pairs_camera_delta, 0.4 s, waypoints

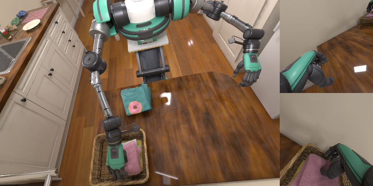R -65 336 620, 20 71 67, -2 69 -72, 39, tips 15 20 124, 21 74 126, 4 74 125, -12 74 122, -28 77 109. L 516 -70 718, -4 68 73, 0 -73 68, 57, tips 15 -11 124, 21 -82 125, 4 -83 126, -13 -83 121, -28 -85 109. Base. Camera 1556, -20 -54 -82

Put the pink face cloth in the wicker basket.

R: position x=-4 y=-9 z=-8 rotation rx=+0.7 ry=+0.0 rz=-0.2 grip=+1 thumb thumb_x=+0 thumb_y=+0 thumb_z=+0 index index_x=+0 index_y=+0 index_z=+0 middle middle_x=+0 middle_y=+0 middle_z=+0 ring ring_x=+0 ring_y=+0 ring_z=+0 little little_x=+0 little_y=+0 little_z=+0 | L: position x=+0 y=+0 z=+0 grip=+1 thumb thumb_x=+0 thumb_y=+0 thumb_z=+0 index index_x=+0 index_y=+0 index_z=+0 middle middle_x=+0 middle_y=+0 middle_z=+0 ring ring_x=+0 ring_y=+0 ring_z=+0 little little_x=+0 little_y=+0 little_z=+0
